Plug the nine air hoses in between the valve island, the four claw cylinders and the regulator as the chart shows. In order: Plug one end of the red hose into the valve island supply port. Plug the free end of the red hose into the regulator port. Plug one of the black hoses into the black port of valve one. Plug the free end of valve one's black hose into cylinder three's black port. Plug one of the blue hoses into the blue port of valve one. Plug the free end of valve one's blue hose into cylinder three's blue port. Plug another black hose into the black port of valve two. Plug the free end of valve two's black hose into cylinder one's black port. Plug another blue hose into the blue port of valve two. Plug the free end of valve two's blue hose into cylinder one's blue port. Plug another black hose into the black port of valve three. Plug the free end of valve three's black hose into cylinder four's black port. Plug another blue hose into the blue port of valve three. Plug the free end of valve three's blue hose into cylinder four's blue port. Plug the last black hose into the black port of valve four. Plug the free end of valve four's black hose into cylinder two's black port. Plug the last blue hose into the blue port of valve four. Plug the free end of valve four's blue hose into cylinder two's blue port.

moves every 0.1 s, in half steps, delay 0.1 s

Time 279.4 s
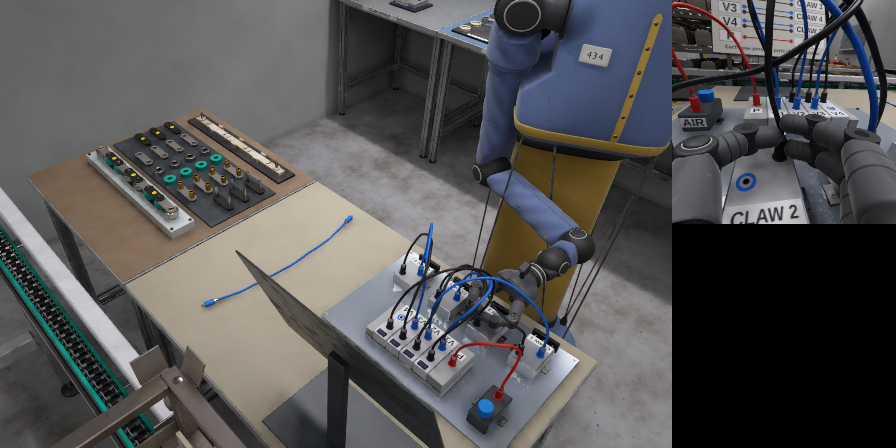C541 R585753464418512444443499582000t500486659i515504661m485511661e627753616

R504492500e478502490
hold
hold
Ri500483488m500482489
Rt500514490i500490492m500489493
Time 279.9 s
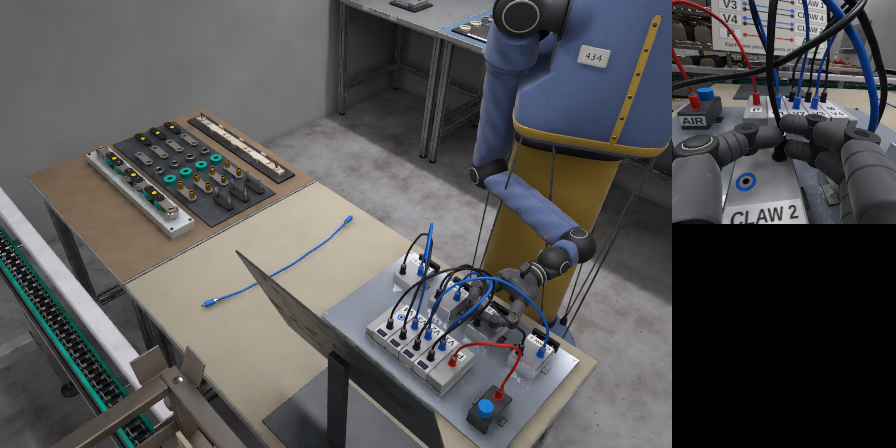C541 R586753464418513444443498582000t500486659i515505661m485511661e624753614

Rt500501496i500505497m500501497
Rt500492500i500516499m500509499
Rt500490501i500516500m500511500
Rt500490501i500513500m500510501
Rt500496500i500505500m500504500
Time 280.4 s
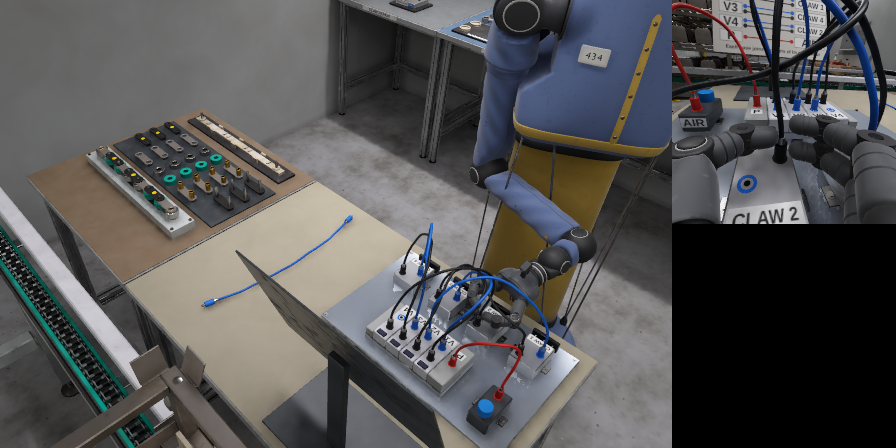C541 R586752464418513444443498582019t500479659i515519660m485520660e624753614

hold
Rm500499500
hold
R506498504
R526494519e502500508
R549490535500498500500e502498520
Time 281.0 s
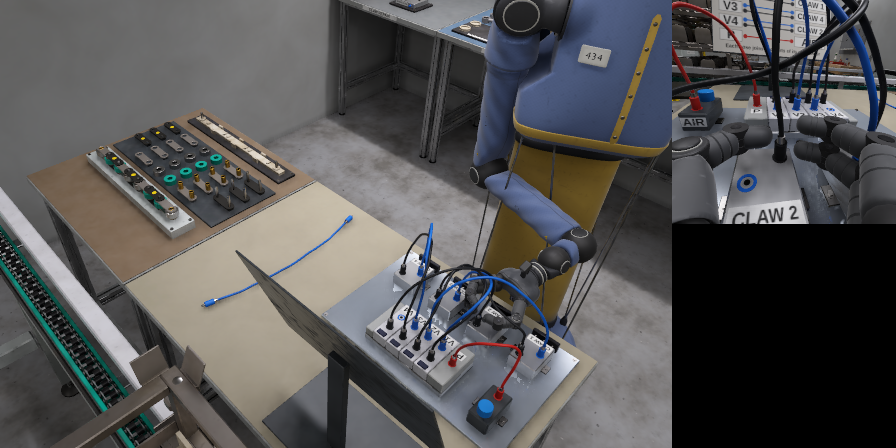C541 R587752465418513444443498582023t500476658i515522660m485522660e624753615

R569486553498490502500e491490556
R579484564496480504500e474482585
R569486565494474504500e450480597
R555488561494472504500e424478588
R543488559492470504500e390474578
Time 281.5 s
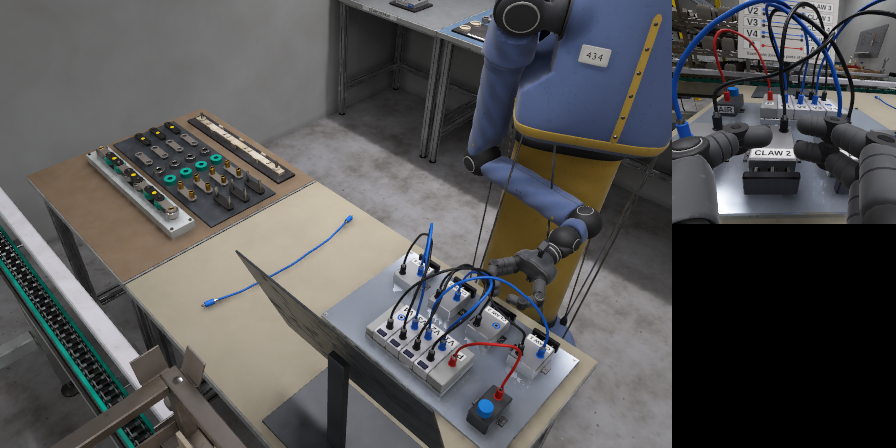C541 R605749480428510431431499572023t500476658i515522660m485522660e615748636

R531488561492466504500e368464579
R517490560492464504500e358452581
R503492556492464502500e353444571
R493494550494464502500
R483494542496466502500
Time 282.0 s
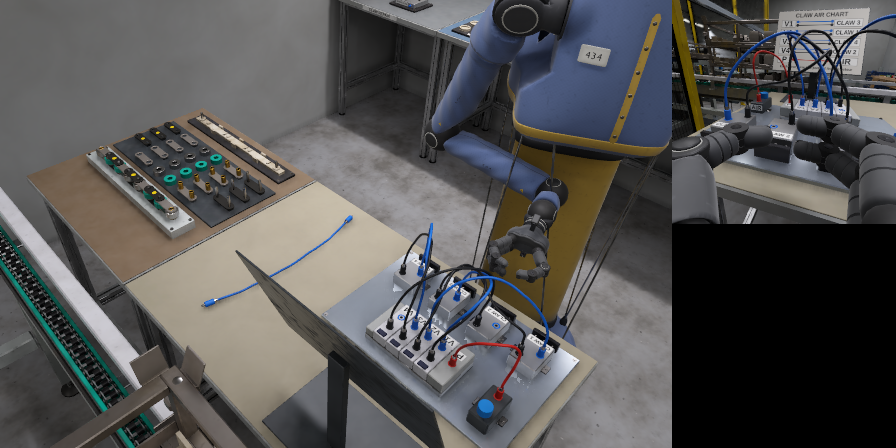C541 R610747494450505413413502550023t500476658i515522660m485522660e586739652

R477496538496468500500
R469496535496470500500
R463496533496470500500
R459496529496470500500
R455498527498472498500e366400493
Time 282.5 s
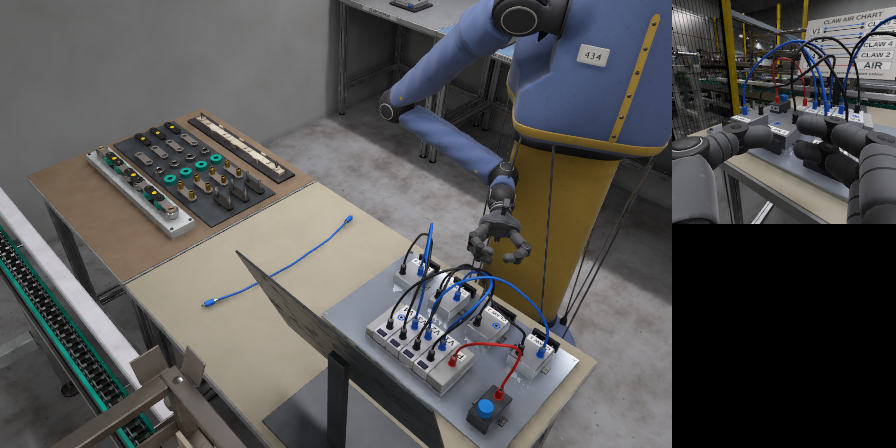C541 R602745505481501402402503519023t500476658i515522660m485522660e540713661

R451498525498472498500e372396485
R448500523498472500500e380392482
R444500521500472500500
R440498521502472498500
R434500521502472498500
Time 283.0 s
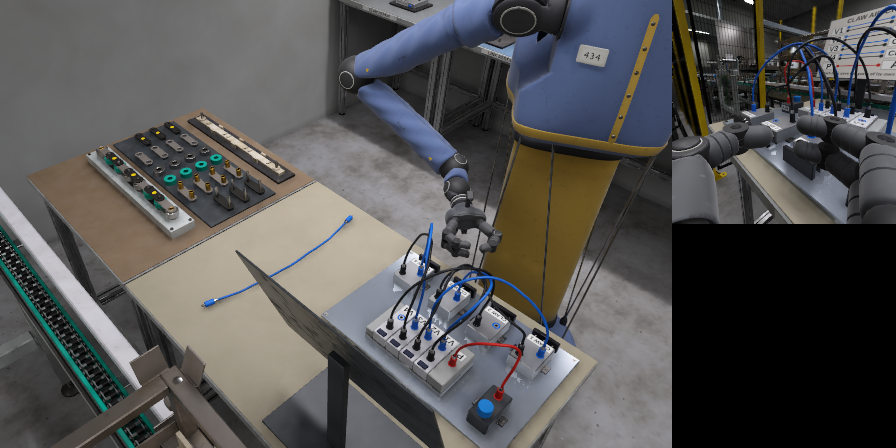C541 R588745512507501400400505493023t500476658i515522660m485522660e509683656

R426502518502470500500
R420502516502470500500
R408502514506468498500
R398502514508464500500
R390502510508464502500
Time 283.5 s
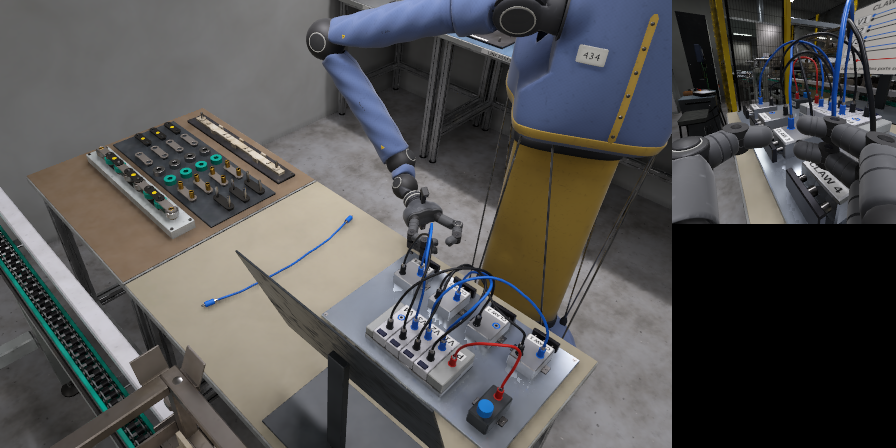C541 R565746517536504407407508464023t500476658i515522660m485522660e489650645

R390504508510466502500
R390504504512468502500
R390504500514470504500
R392506498516470506500
R394506494516470508500
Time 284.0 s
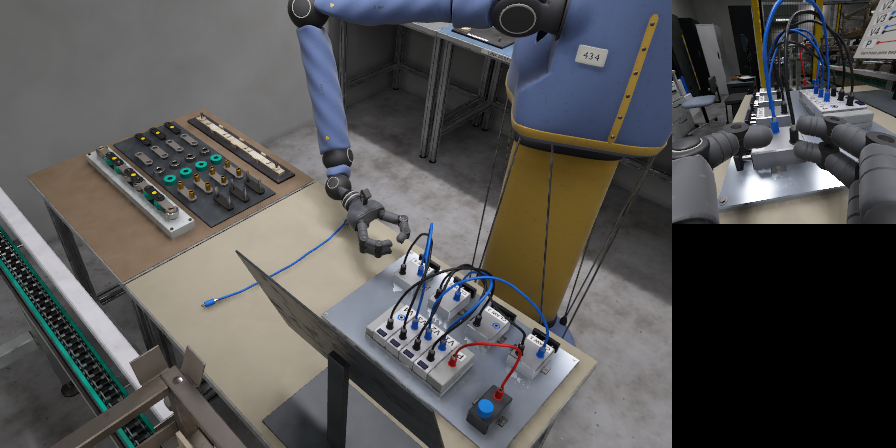C541 R538748519561513422420511440023t500476658i515522660m485522660e482633638

R400504490516472510500
R406504488516474512500
R422502490514480512500
R442500491512484512500
R456500491510486510500
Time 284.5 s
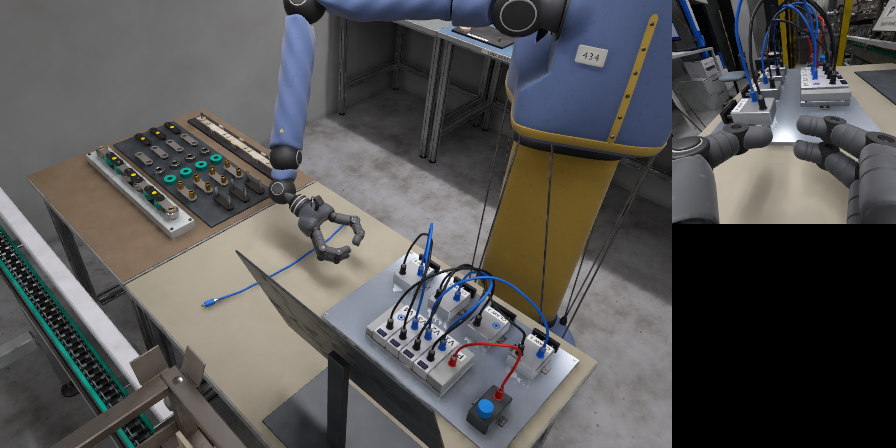C541 R511751517576529441436515425023t500476658i515522660m485522660e480628634

R460500491508488510500
R462502491508488510500
R466502491508488510500
R470500491508490510500
R474500491508490510500
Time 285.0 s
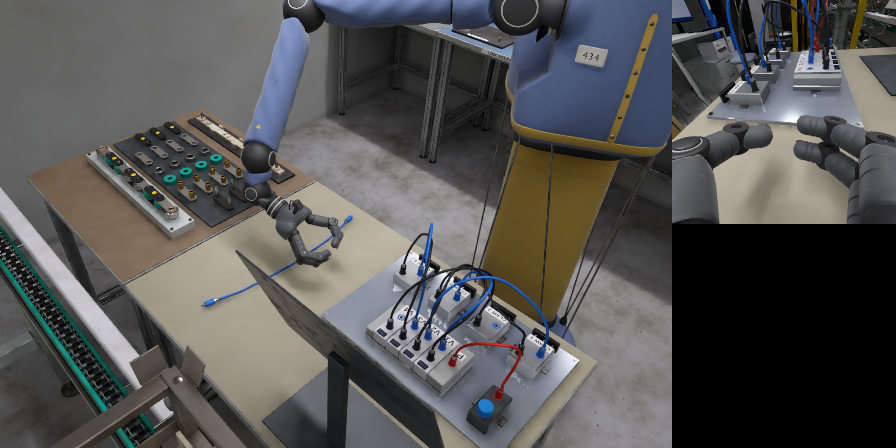C541 R498752515579539452443516419023t500476658i515522660m485522660e480633630

R476500492508488510500
R476502492508488510500
R476502490506488510500
R474502489506488510500
R474502487508488512500
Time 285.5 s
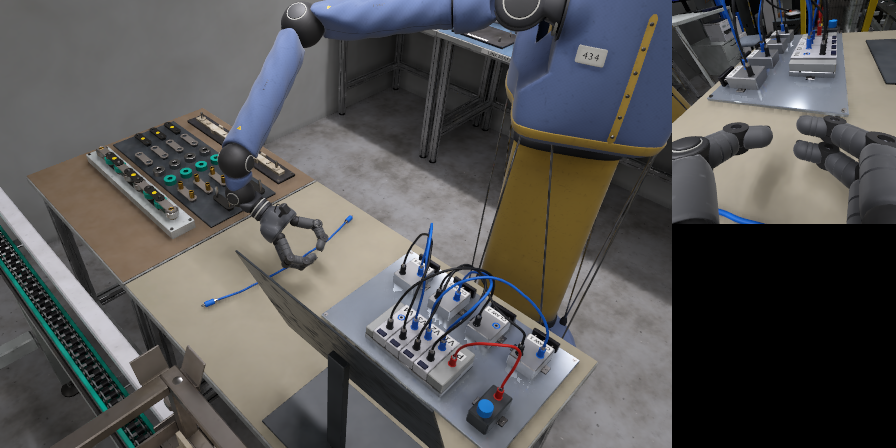C541 R488752513579548462449517416023t500476658i515522660m485522660e479640621

R474500487508488512500
R474500487508486512500
R476502488508486514500
R478502488506488514500
R478502488506488514500
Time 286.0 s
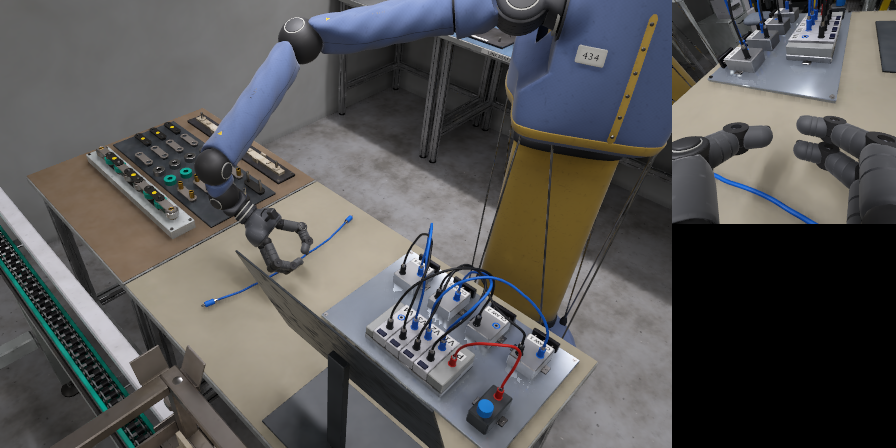C541 R479753509576559473455518412023t500476658i515522660m485522660e478645607

R478502488506488514500e497508430
R478500486506488514500e495494428
R476500484506486514500e500484426
R474500485506486516500e497484428
R474498483506486518500e501484436
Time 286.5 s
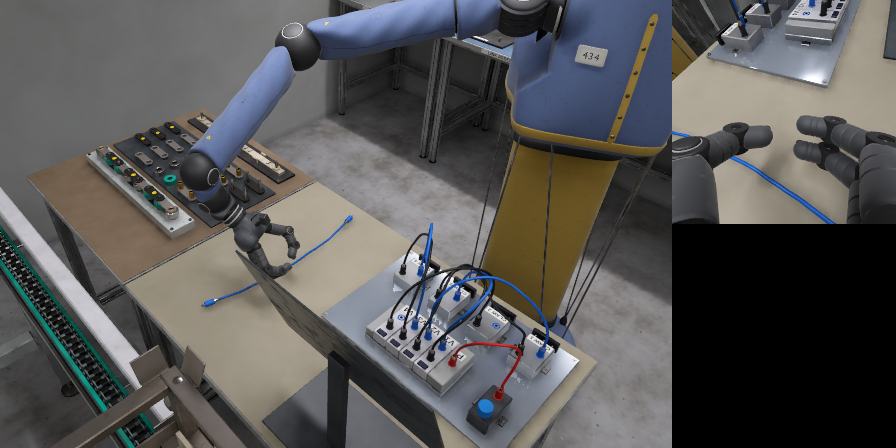C541 R470754505570569484463517409023t500476658i515522660m485522660e477642590

R470498483506486520500e501482434
R462498477506482524500e506482426
R455498471505478530500e506480422
R455498471503474532500e504472424
R455496471501474532500e505464436
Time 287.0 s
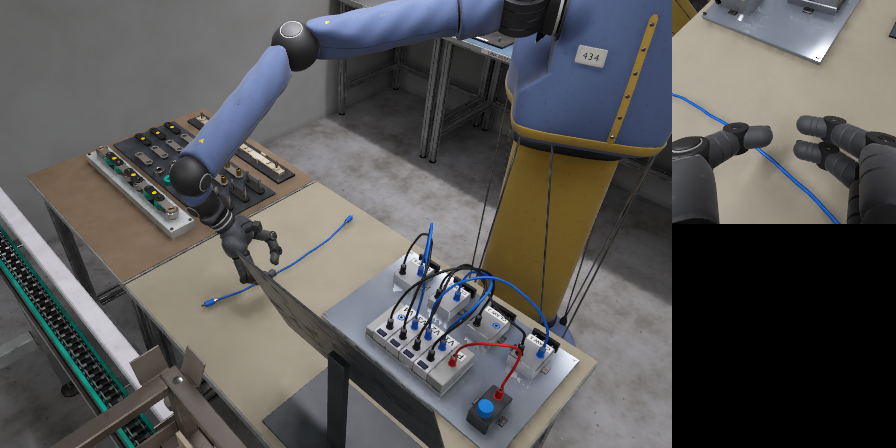C541 R458755500555583498475515404023t500476658i515522660m485522660e477634575

R457496473499474532500e505462448
R458496475499474532500e505460452
R456494477497474532500e503462460
R454494477493472530500e503472472
R454496479491472528500
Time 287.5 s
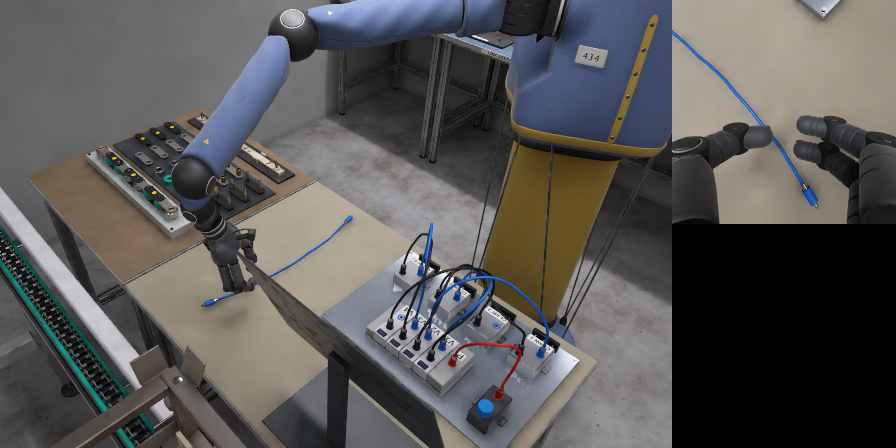C541 R445754494533594507493510401023t500476658i515522660m485522660e477624568

R454494481491472528500
R452494483491470528500
R448492483489470526500
R442492485488470524500
R442494489486470522500
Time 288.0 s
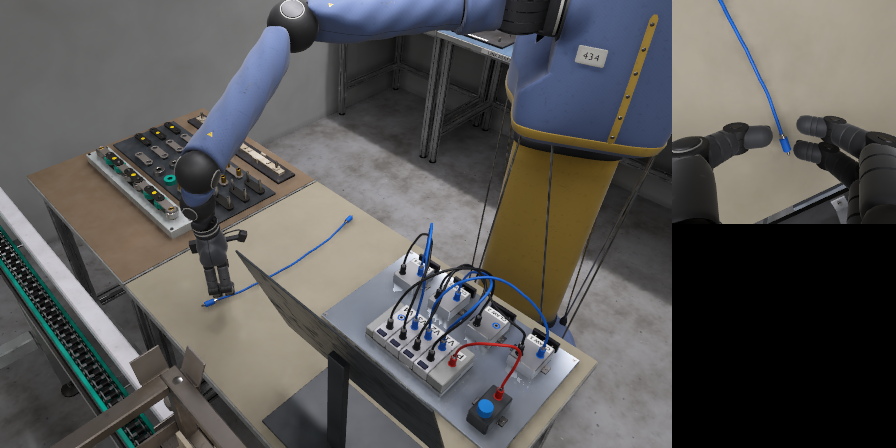C541 R428753488506600504521503402023t500476658i515522660m485522660e476619570

R448494493488474518500
R460494497490482514500
R480494498494490508500
hold
hold
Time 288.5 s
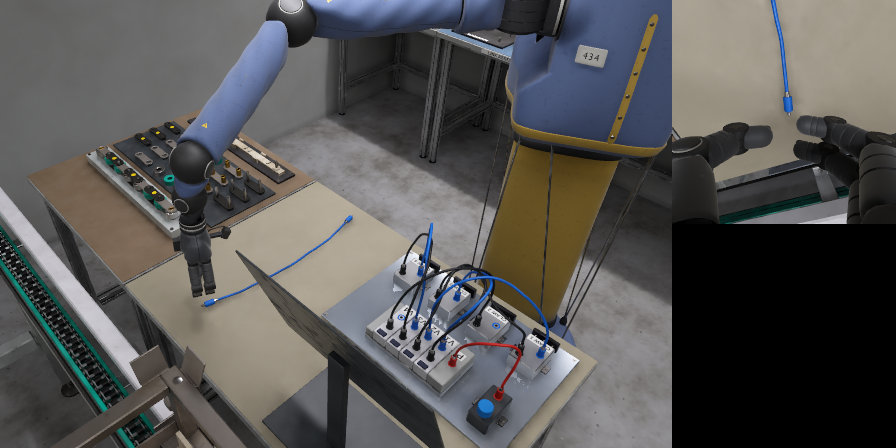C541 R416752486495600496537499407023t500476658i515522660m485522660e476619573

hold
hold
hold
hold
R504496504
hold
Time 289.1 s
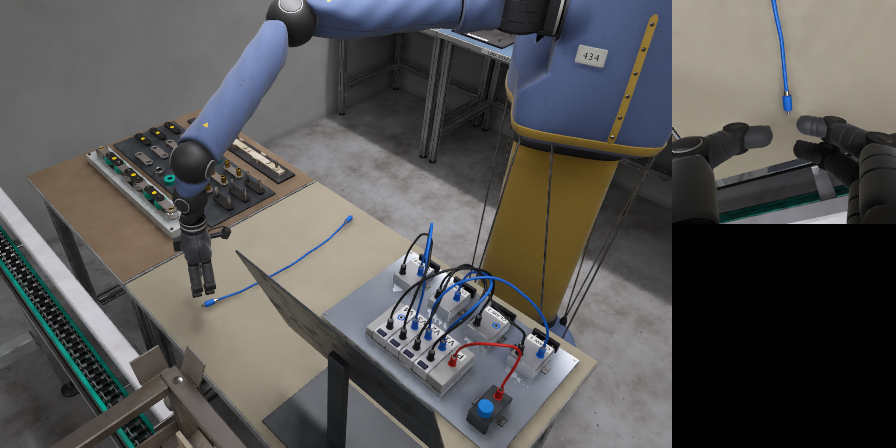C541 R416752486494600496537498407023t500476658i515522660m485522660e476619574

hold
R514512504500502500500
R526530509500504500500
R532544511500504500500
R536550513500506500500
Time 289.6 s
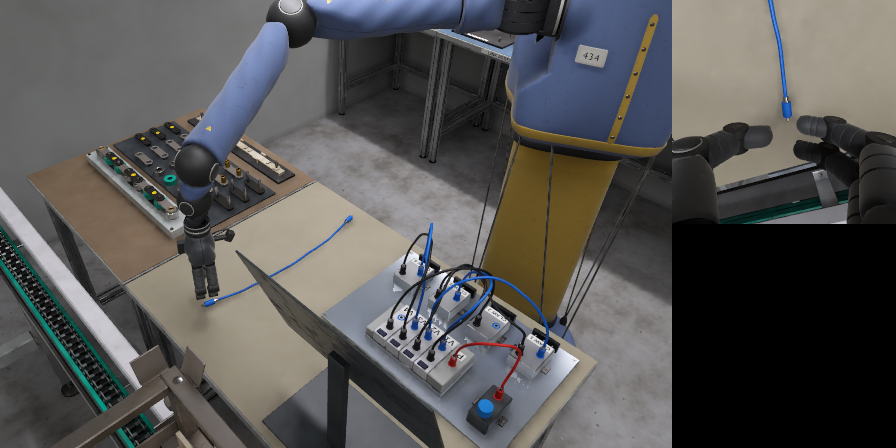C541 R420757487494600496536499407023t500476658i515522660m485522660e476621575

R528550509
R518544506498502500500
R510534502
R504524502
R502510500
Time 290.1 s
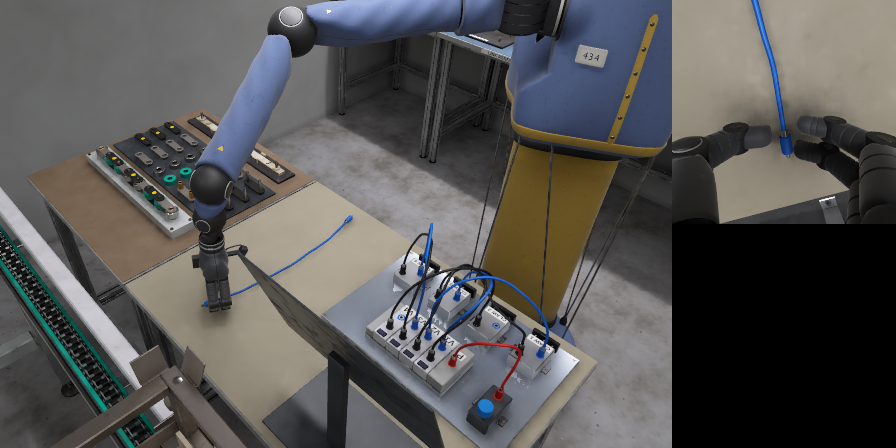C541 R424769489494600496533498406023t500476658i515522660m485522660e476626574

hold
hold
hold
hold
hold
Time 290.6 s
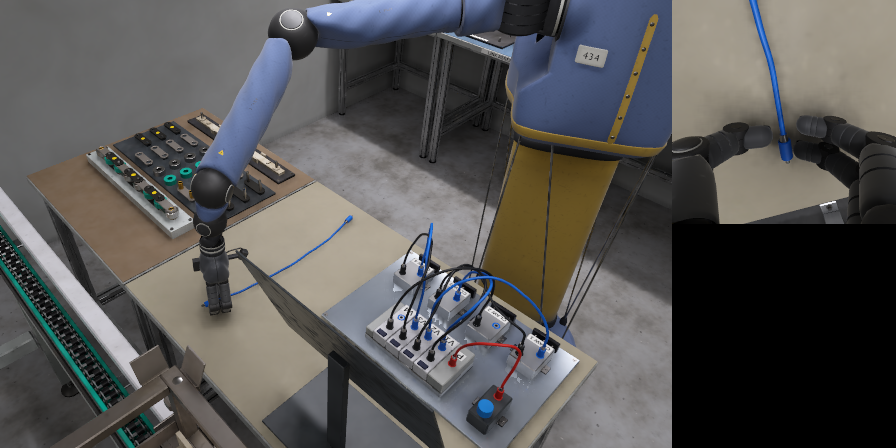C541 R424771489494600496533498406023t500476658i515522660m485522660e476627574

Rt500505500i500495500m500495500
hold
Ri500495500m500495500
Rt500503500i500495500m500495500
Rt500503500i500495500m500495500
Rt500503500i500495500m500495500
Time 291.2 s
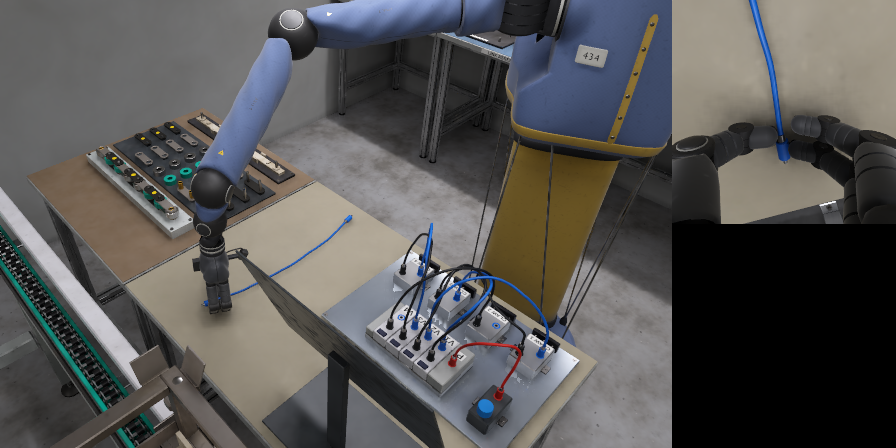C541 R424771488494600496533498406010t500482659i515515660m485515660e476627574

Rt500499500i500495500m500501500
Ri500495500
Ri500495500
Rt500504499i500498499m500496499
Rt500505498
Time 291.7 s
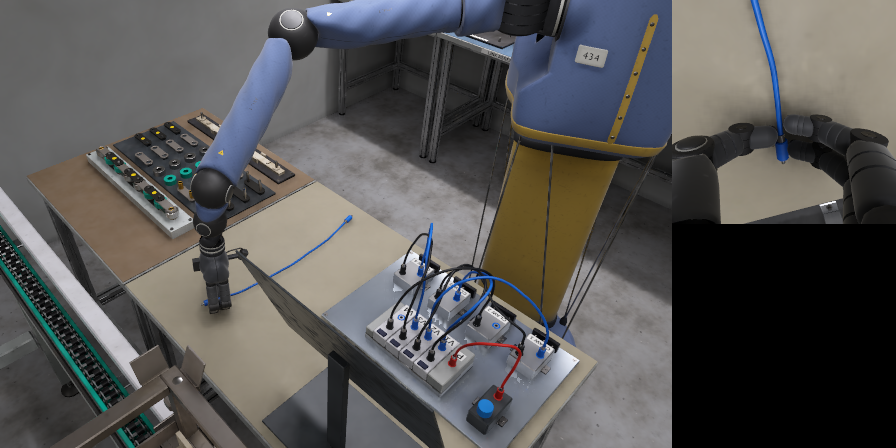C541 R424771489494600496533498406007t500482658i515508660m485515660e476627574

R504496502i500500499m500495499
Rt500503499
hold
Ri500499499
R502482502
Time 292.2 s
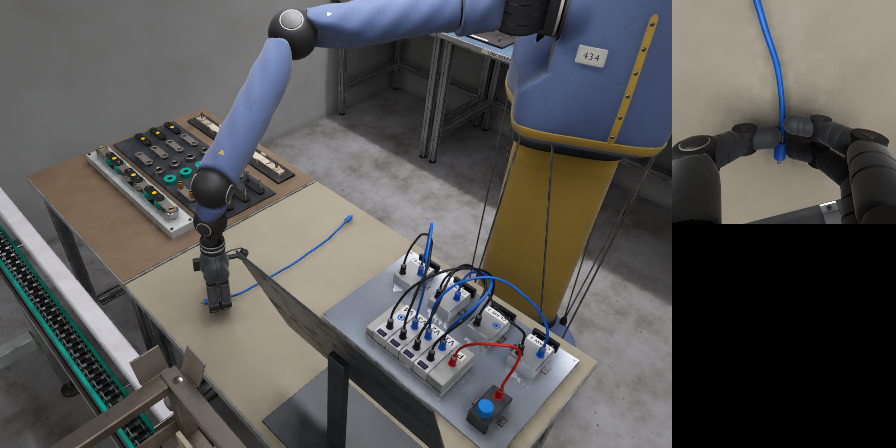C541 R424771489494600496533498406003t500485658i515509659m485512660e476627574

R502454502i500498499m500497499e498484500
R504432500500504498500t500503499e498474504
R510422496498510494500i500498499m500496498
R520424488496518488500t500504498i500498499
R534430477494524480500t500505498i500497499m500495498
